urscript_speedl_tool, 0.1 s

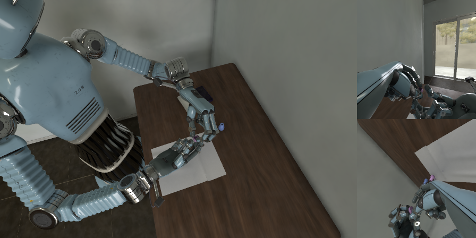R 0 574 266, 57 -69 45, 52 72 46, 36, tips 16 63 127, 25 116 127, 6 115 127, -9 63 71, -21 60 63. L 11 551 280, -27 76 -60, -75 22 62, 16, tips 16 -72 127, 26 -102 128, 7 -106 128, -10 -65 58, -22 -63 51. Camera 1523, -8 84 53, 100 9 0

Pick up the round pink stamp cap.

speedl(in_tool([0.001, 0.000, 0.007, 0.00, 0.00, 0.00]), a=5) # right
rq_move(169) # right
set_thumb([0.000, 0.000, 0.000]) # right
set_index([0.000, 0.000, 0.000]) # right
set_middle([0.000, 0.000, 0.000]) # right
set_ring([0.000, 0.000, 0.000]) # right
set_little([0.000, 0.000, 0.000]) # right
speedl(in_tool([0.000, 0.000, 0.000, 0.00, 0.00, 0.00]), a=5) # left
rq_move(252) # left
set_thumb([0.000, 0.000, 0.000]) # left
set_index([0.000, 0.000, 0.000]) # left
set_middle([0.000, 0.000, 0.000]) # left
set_ring([0.000, 0.000, 0.000]) # left
set_little([0.000, 0.000, 0.000]) # left
